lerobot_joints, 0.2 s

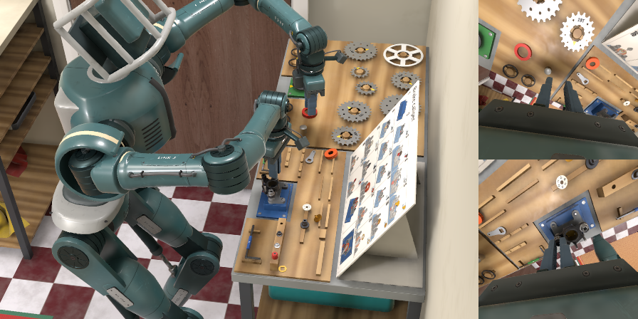R joints 104 11 -103 97 -78 78 -80, 402 22 79, 0 0 -100, -28 -96 0, 8. L joints 109 50 -107 101 -78 86 68, 467 242 112, -1 -1 -100, 33 -94 0, 24. Torso joints 362. Base. Camera 630 -1411 1428, -16 73 -67, 98 17 -5
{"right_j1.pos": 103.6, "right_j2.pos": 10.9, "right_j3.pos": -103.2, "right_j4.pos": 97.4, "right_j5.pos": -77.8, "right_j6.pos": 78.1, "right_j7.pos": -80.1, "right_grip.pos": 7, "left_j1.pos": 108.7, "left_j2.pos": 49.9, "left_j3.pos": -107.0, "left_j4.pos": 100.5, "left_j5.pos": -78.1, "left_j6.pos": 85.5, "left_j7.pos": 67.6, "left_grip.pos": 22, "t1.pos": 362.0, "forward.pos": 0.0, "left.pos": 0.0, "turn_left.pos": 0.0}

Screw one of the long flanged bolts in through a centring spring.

{"right_j1.pos": 104.9, "right_j2.pos": 10.6, "right_j3.pos": -104.7, "right_j4.pos": 97.5, "right_j5.pos": -76.5, "right_j6.pos": 76.6, "right_j7.pos": -53.5, "right_grip.pos": 0, "left_j1.pos": 108.6, "left_j2.pos": 49.9, "left_j3.pos": -107.0, "left_j4.pos": 100.5, "left_j5.pos": -78.2, "left_j6.pos": 85.5, "left_j7.pos": 67.6, "left_grip.pos": 22, "t1.pos": 362.3, "forward.pos": 0.0, "left.pos": 0.0, "turn_left.pos": 0.0}
